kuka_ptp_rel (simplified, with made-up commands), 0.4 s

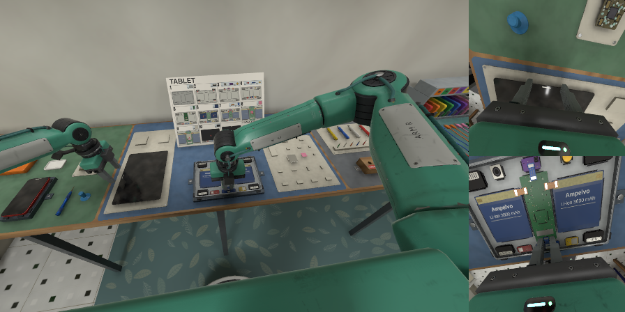R joints 95 22 -113 110 -93 68 88, 485 -39 20, 0 0 -100, -1 -100 0, 13. L joints 88 60 -103 93 93 -73 -58, 599 391 32, 0 -8 -100, 100 -1 0, 60. Torso joints 591. Base. Camera 131 -10 573, 67 -10 -74, -14 -99 0

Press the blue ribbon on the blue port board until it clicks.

R: PTP_REL {A1 0.30, A2 -0.01, A3 0.29, A4 -0.04, A5 0.53, A6 0.34, A7 -0.21}
R: GRIP(0.0)
